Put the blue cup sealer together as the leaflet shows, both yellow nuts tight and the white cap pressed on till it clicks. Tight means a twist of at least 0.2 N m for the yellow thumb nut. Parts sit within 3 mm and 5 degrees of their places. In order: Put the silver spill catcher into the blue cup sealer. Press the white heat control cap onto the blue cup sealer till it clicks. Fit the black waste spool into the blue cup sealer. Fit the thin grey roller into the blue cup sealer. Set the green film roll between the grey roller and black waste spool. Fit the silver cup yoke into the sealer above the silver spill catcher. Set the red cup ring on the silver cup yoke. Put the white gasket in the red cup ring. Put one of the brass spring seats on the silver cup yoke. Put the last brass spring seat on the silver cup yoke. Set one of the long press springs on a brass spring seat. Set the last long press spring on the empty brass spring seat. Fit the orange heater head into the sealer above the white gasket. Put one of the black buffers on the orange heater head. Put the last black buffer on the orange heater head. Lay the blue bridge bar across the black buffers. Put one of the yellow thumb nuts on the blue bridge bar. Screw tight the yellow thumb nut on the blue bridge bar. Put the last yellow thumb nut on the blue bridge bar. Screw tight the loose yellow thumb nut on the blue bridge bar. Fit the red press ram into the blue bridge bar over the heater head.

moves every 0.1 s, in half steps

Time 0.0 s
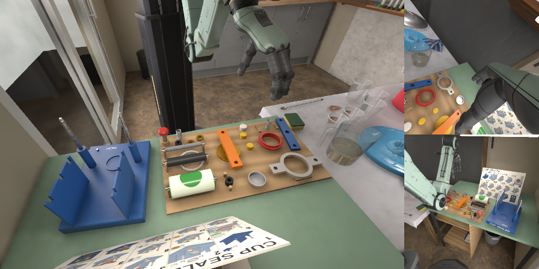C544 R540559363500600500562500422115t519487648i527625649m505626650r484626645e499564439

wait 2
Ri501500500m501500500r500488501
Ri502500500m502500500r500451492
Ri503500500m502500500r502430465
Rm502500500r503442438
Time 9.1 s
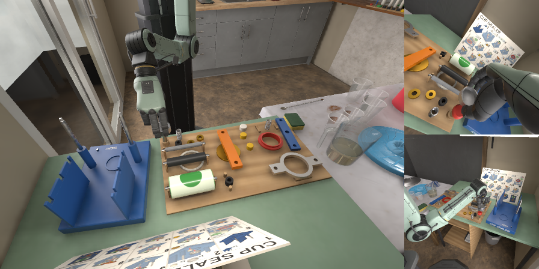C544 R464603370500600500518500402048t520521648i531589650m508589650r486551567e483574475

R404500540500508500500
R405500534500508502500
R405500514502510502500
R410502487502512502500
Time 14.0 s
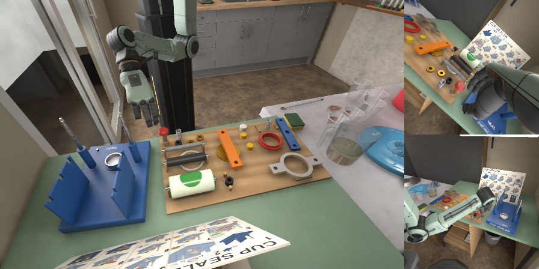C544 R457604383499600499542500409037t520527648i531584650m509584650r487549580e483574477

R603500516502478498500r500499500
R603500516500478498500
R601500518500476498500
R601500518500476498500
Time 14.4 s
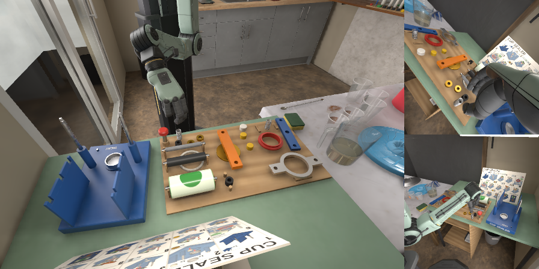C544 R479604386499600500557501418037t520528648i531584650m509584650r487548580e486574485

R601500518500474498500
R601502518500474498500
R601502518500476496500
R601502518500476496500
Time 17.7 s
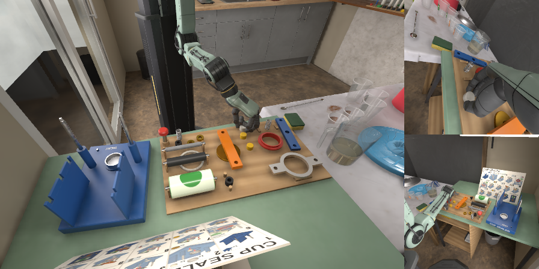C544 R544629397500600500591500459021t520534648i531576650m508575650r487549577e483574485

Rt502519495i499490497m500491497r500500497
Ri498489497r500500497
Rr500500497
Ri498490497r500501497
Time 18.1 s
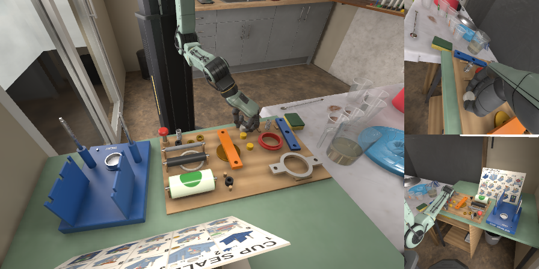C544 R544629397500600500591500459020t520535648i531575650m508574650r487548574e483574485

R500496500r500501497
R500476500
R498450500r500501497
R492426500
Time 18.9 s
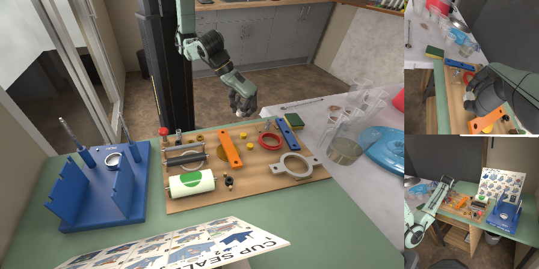C544 R536606396501600500587499451020t520535648i531575650m508574650r487551567e483574486

R411464481500530500500
R405468482500532502500
R403468480502532502500
R403468480502532502500
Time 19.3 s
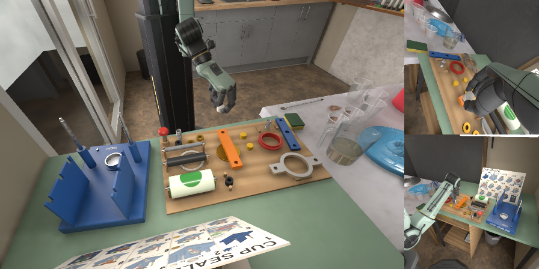C544 R518599392501600499575499434020t520535648i531575650m508574650r487551567e484574489

R403470478502532502500
R401474478500530502500
R399478478500530502500
R401486480502530502500
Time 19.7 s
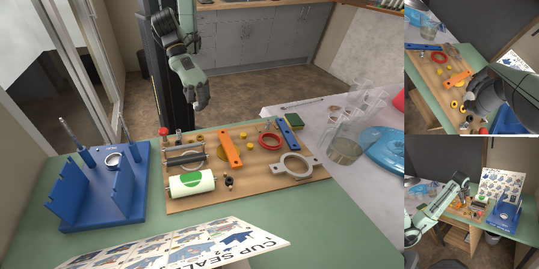C544 R496593388502600499557499418020t520535648i531575650m508574650r487551567e486574486

R401492478502532504500
R399498478500534504500
R399502478500534502500
R399508478502534502500
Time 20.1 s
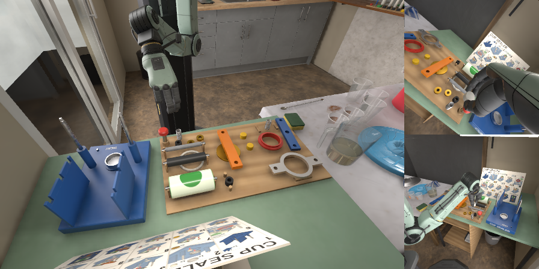C544 R472592382501600500533499406020t520535648i531575650m508574650r487551567e485574480

R397512476502534502500
R397512476500534502500
R397512478500532502500
R399512476500532502500
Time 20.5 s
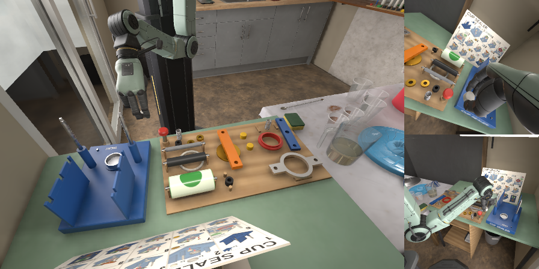C544 R449594377501600500508500400020t520535648i531575650m508574650r487551567e481574474

R399514476500532502500
R399514478500532504500
R399512478500532502500
R403512478500534502500
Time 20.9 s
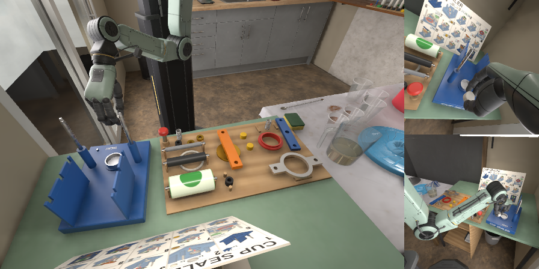C544 R429597373501600500487500401020t520535648i531575650m508574650r487551567e474573466

R409516479500534504500
R425524479500534502500
R441534478500534502500
R453554474498532504500
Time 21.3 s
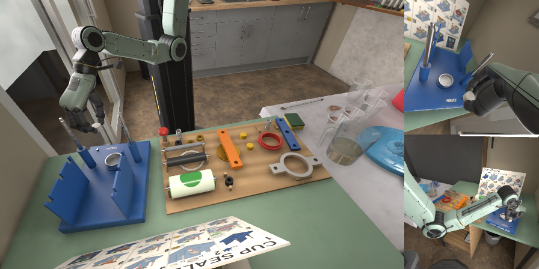C544 R410602368502600501459501409020t520535648i531575650m508574650r487551567e468571460

R465574473498528502500
R483570477500522502500
R497552484500516504500
R502528492498510502500
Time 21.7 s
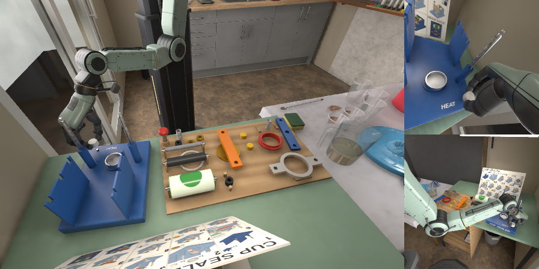C544 R405616363501600500444501417020t520535648i531575650m508574650r487551567e468570459

R502510498
hold
R500500500500500502500
hold
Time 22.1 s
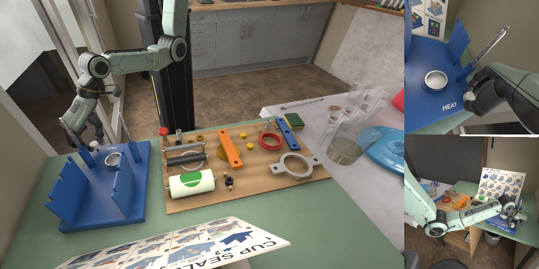C544 R405617362500600500443500418020t520535648i531575650m508574650r487551567e469571459

hold
hold
R500508500
R500516498
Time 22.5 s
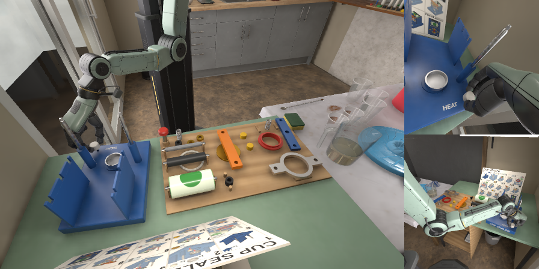C544 R405618362500600500443500418020t520535648i531575650m508574650r487551567e469571459

R500518500
R500514500
R500512500
R500514500
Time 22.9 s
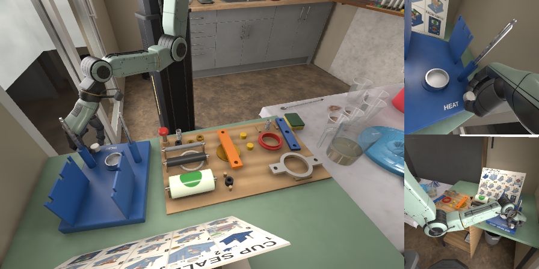C544 R405620362500600499443499418020t519535648i531575650m508574650r487551567e469571459

R500514500
hold
hold
R502508500
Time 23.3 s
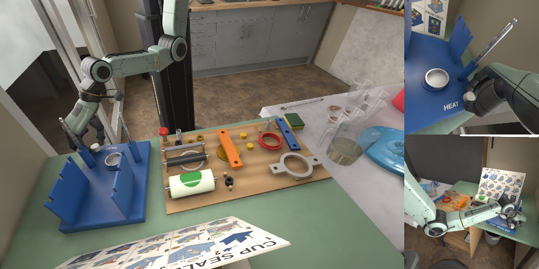C544 R405620362500600499443499418020t519534648i531574650m508574650r487551567e469571459

R502506498
R502506500
hold
R502506502
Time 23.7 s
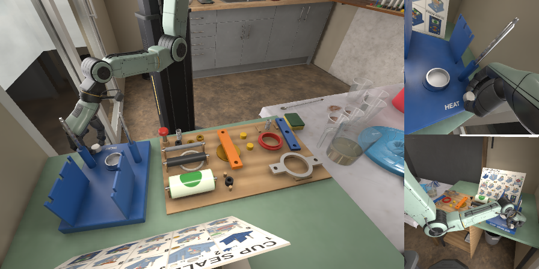C544 R405621362500600500443500418020t519535648i531574650m508574650r487551567e469571459

R500500504t503519495r500501500
R498498504
R496500504
R496500502
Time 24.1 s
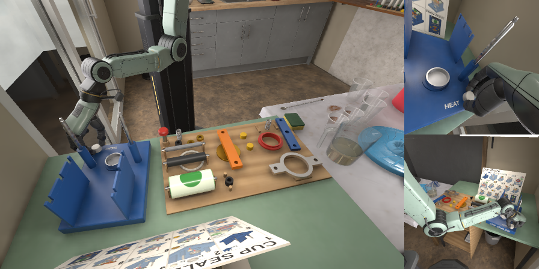C544 R405621363500600500443500418020t521535649i531575650m508574650r486552567e469571459

R494500498
R496500496
R498498496
R500500494
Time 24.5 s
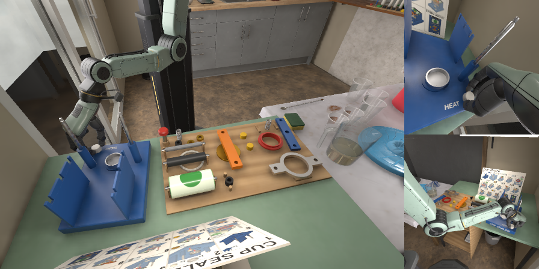C544 R405621362500600500443500418020t521534649i531575650m508573650r486552567e469571459

R502500494
R502498496
R504498500
R504500502
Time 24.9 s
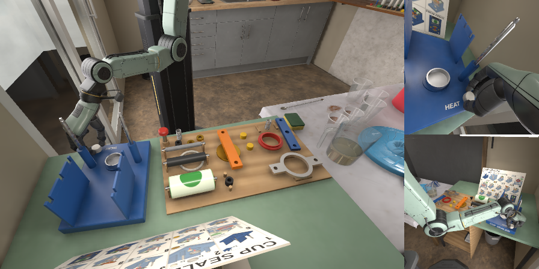C544 R405621362500600500443500418020t520535649i531575650m508573650r486552567e469571459

R502500504
R500500506
R498500506
R496500504
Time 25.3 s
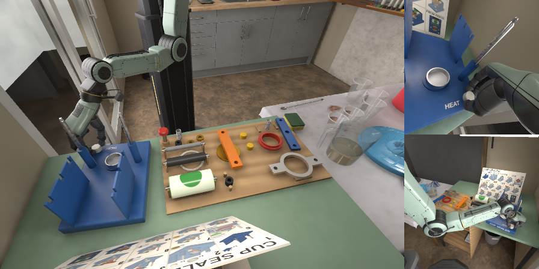C544 R405621363500600500443500418020t520535649i531575650m508574650r486552567e469571460

R494502502
R498504500
R500506498t500518495i498489497
hold
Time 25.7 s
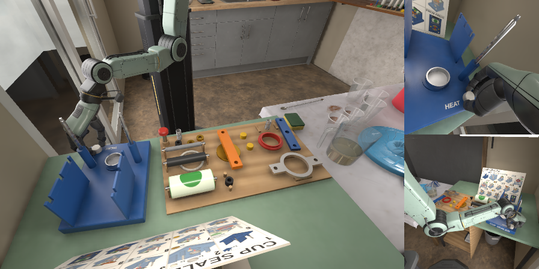C544 R405622362500600500443500418020t521535649i531575650m508574650r486552567e469571459

hold
R500502500
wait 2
R500506500t501528490i497485494m499488495r500500501
R500510500t502534486i497481493m499485493
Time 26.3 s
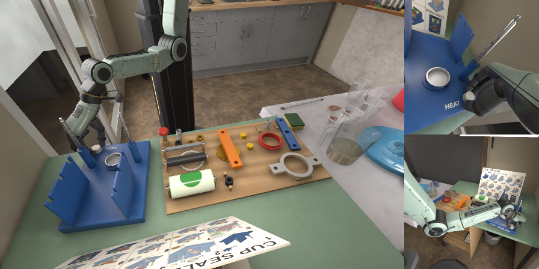C544 R405622362500600500443500418020t520535649i531575650m508574650r486552567e469571459

R498512500t503536486i497480493m499483493
R498514500t503536486
R498516500r500500499
R498518500
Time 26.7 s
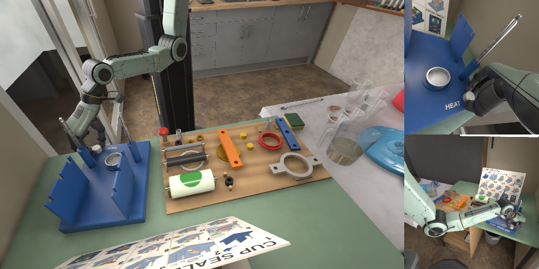C544 R405622362500600499443499418019t519535649i531573650m507572649r486552568e469571459

hold
hold
R498512500
R500504502
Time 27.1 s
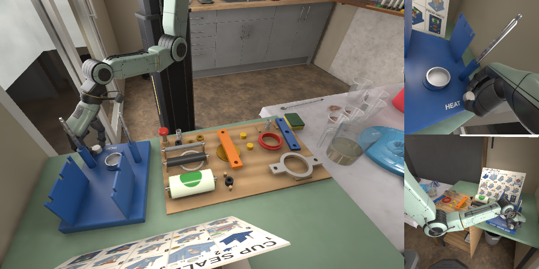C544 R405622362500600500443500418019t520535649i531574650m507572650r486552567e469571459

R498500502t504537485i497482493m500483492
R498498500
hold
R500498500
hold
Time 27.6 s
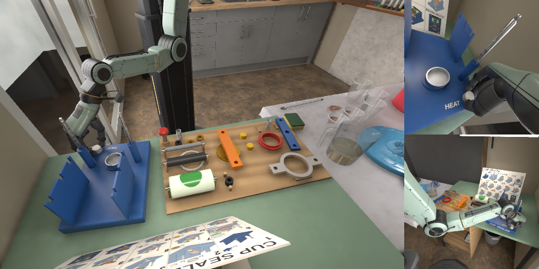C544 R405622362500600500443500418019t521535649i532574650m509573650r486552567e469571459

hold
R500500500t501519494i498491497m499491496
Rt500501500i500500501m500499500
Rt500499500i500501500m500501500
hold
Rt500500499i500501499m500501499
hold
Rt500496500i500505500m500505500r500500501
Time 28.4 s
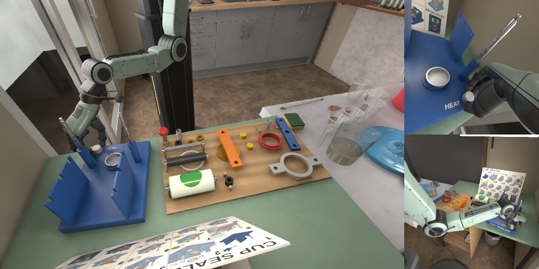C544 R405622362500600500443500418025t521532648i533576650m509575650r486552567e469571459

Rt499494500i499508500m500509500r500498505
Rt499496500i498506500m499508500r500499506
Rt499500500i499502500m499504500r500499506
R500496500t500502500m499500500r500499506
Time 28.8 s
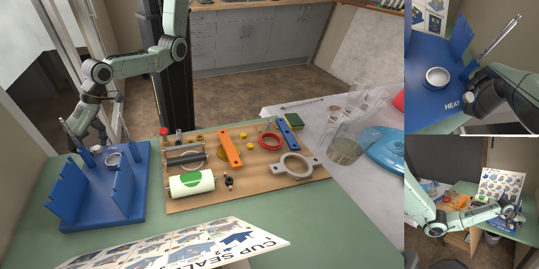C544 R405622362500600500443500418036t520528648i531583650m508583650r487550574e469571459

R500478500t500502500i500499500r500499505
R502456502t500499500i499502500m500502500r500498505
R514442509500496500500t500497500i499503500m500503500
R529442519500492500500
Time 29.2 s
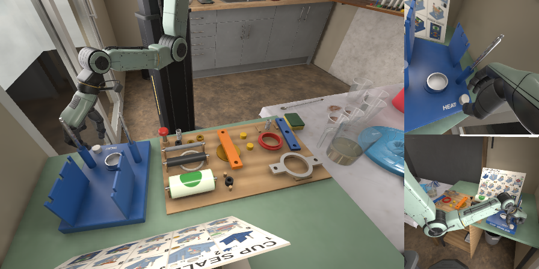C544 R407612363500600499445499417039t520527648i530585650m508585650r487548580e469571460

R551456534500486500500
R572472545502478498500
R584478545502476498500
R589478539500474498500
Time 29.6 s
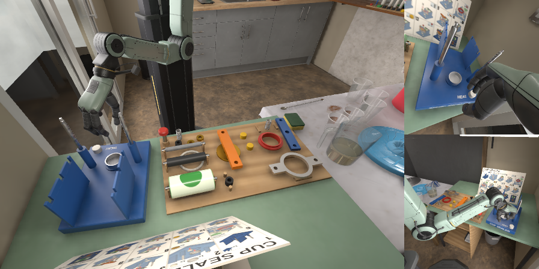C544 R423605373499600499458499409040t520526649i530585650m508586650r487548580e477573469

R591476531500474498500
R595476524502476498500
R598482508502476498500
R596492494502476498500
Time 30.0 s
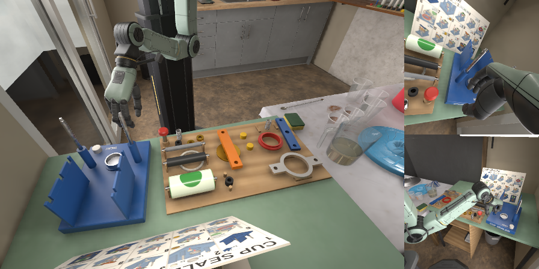C544 R444600376499600499476499403040t520526649i530585650m508586650r487548580e483574478

R593504475502474498500
R588516459500472498500
R584522447500472498500
R582526443500474498500
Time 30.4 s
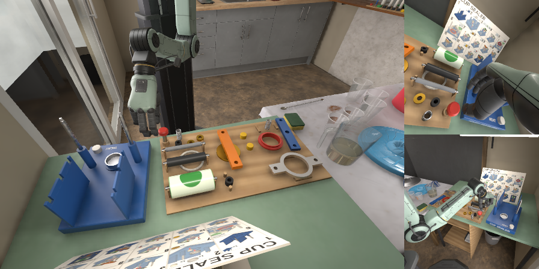C544 R463603367499600500496500400040t520526649i530585650m508586650r487548580e483574476

R580528443500474498500
R578528445498476498500
R578526445498476498500
R574524449498476498500
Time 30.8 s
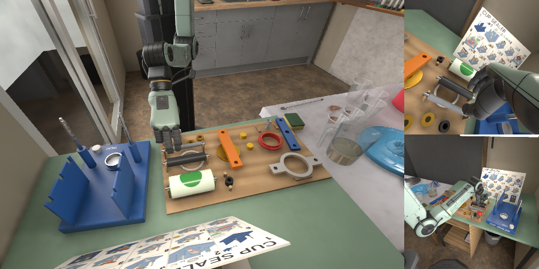C544 R480609355499600500515501401040t520526649i530585650m508586650r487548580e483573468

R560520458498482498500
R543514470498488498500
R523508485
hold
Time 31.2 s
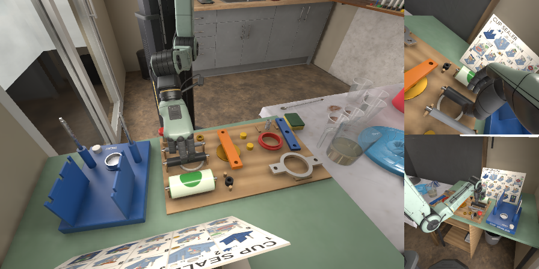C544 R487612350500600500522500402040t520526649i530585650m508586650r487548580e483572462

R502502500
hold
hold
R500500500
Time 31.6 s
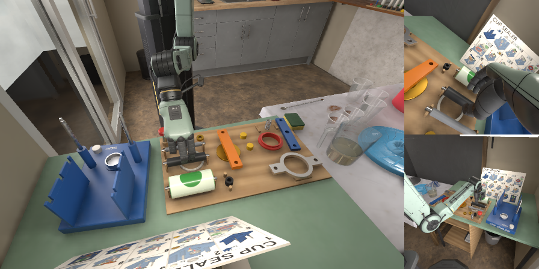C544 R488612349500600500522500402040t520526649i530585650m508586650r487548580e483572462

hold
hold
R500516502500498500500
R500534502
R498538500
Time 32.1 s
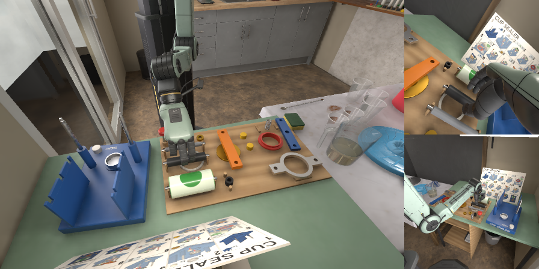C544 R488614350500600500523500403040t520526649i530585650m508586650r487548580e483573463

R498534500t500502500i500498500m500499500
R500528500t500505500i500494500m500495500
R500520500500500500500t500505500
R500510500t500504500i500494500m500495500
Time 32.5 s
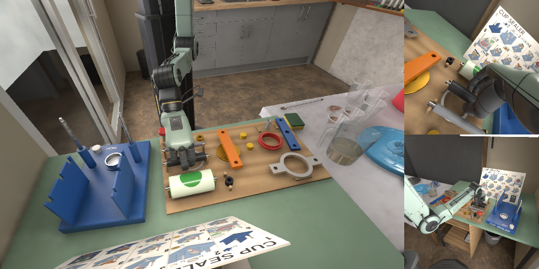C544 R487622350500600500523500403032t520530649i530581650m508582650r487548580e483573463

R500502500t500504500i500494500m500495500
Ri500499500m500495500
Rt500504500i500501499m500499500
Rt500503499i500495499m500498499
Rt500510498i499491498m500495498r500501497
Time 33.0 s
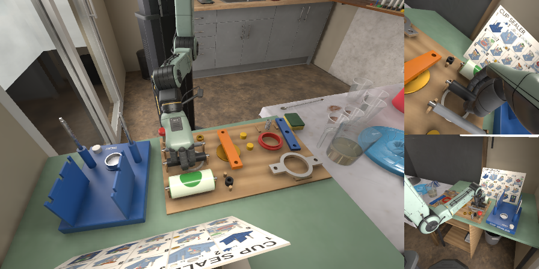C544 R487622350500600500523500403027t520533649i531579650m508579650r487548580e483573463

Rt501516495i499487497m500491496r500500496
Rt501517495m499491496
Rt501518495i498487497m499490497r500500497
Rr500500497
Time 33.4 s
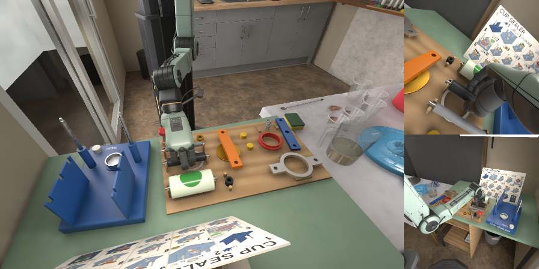C544 R487622350500600500523500403024t520535648i531577650m508578649r487548576e483573463

R500496500r500500497
R500474500t502517495r500501497
R498448498r500501497
R486424489
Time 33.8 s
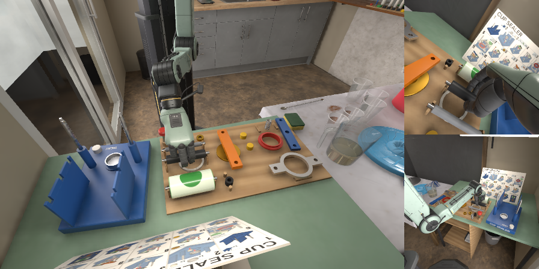C544 R487617349500600500523500403024t519534648i531576651m508577650r487549572e483573463

R471410477500502500500t502519495m500492497r500501497
R455414460
R446422450502502500500
R442426446502504500500i499489497r500502498
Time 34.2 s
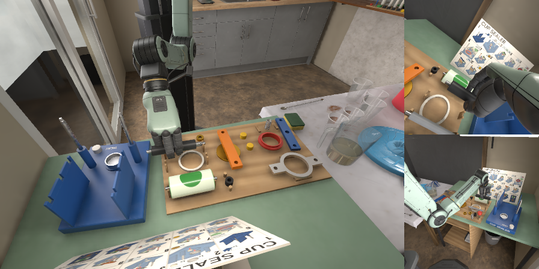C544 R478598342500600500522500402024t519533648i531576651m508577650r487550569e480570451

R440428446500504500500
R434436444500504500500
R430448441
R426464435500504500500
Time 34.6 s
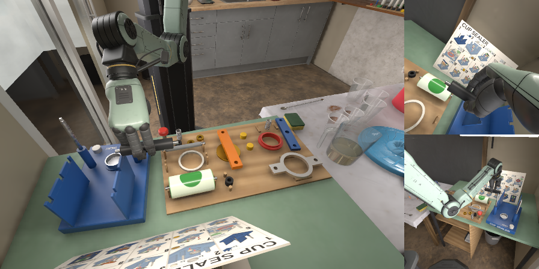C544 R464585329501600500519500402024t519533648i531576651m508577650r487552567e473562434

R423478431
R421494431498504502500
R422506433
R426514437498502502500
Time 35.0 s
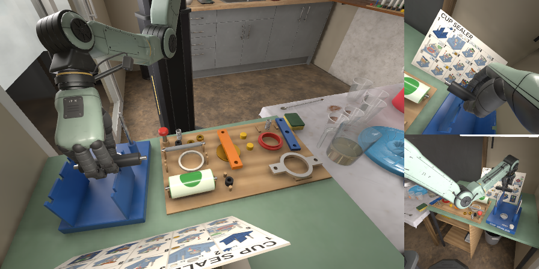C544 R447583314501600501517501401024t519533648i531576651m508577650r487552567e463551420

R430516439498504500500
R444516450
R457512462498502502500
R477506479
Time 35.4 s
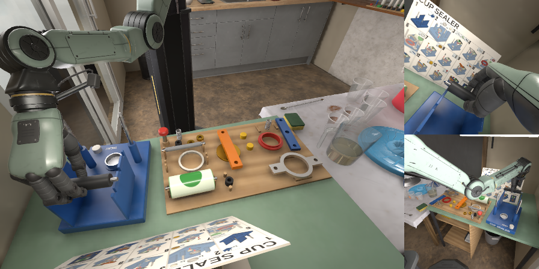C544 R434587302501600501515501401024t519533648i531576651m508577650r487552567e456540410

R492500494
hold
Rt503519495
hold
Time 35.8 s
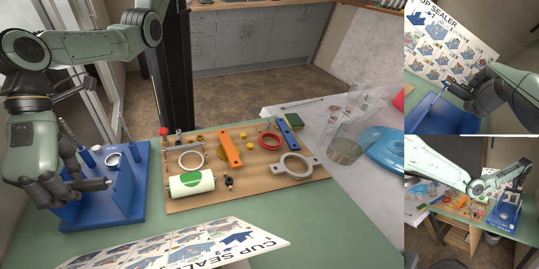C544 R433587302500600500515500401024t519533648i531576651m508577650r487552567e455539409

hold
R502512498498504500500
R502524498498506500500
R502526500500504500500
